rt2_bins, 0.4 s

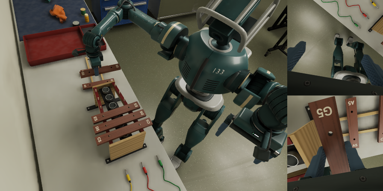R 327 -477 223, -1 -1 -100, -46 -89 1, 37. L 401 249 523, 0 0 -100, 0 -100 0, 110. Base. Camera 776 146 1029, -50 -32 -80, -65 76 10

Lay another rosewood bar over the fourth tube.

0 167 202 157 128 129 133 189 128 128 128 128 128 128 0 128 128 128
